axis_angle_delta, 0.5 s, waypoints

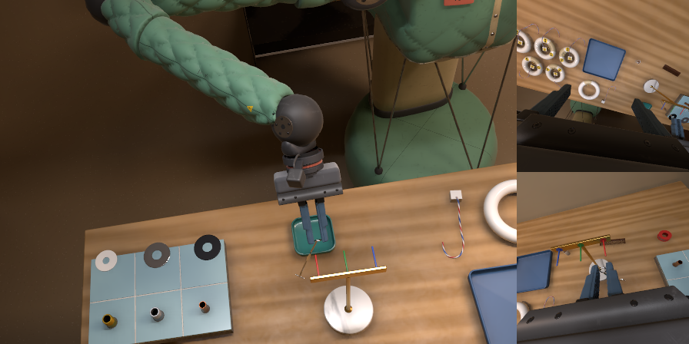R 656 -489 1044, 71 -4 -70, -5 -100 0, 13. L 805 -100 1235, 0 0 -100, 0 -100 0, 110. Camera 1071 -539 2025, -50 -2 -87, 18 97 -13

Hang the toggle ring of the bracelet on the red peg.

right position: 0.1 -0.7 0.0; rotation: -0.17 -0.17 -0.97 1.0; gripper: 1.1
left position: 0.0 0.0 0.0; rotation: -0.72 -0.69 -0.01 0.1
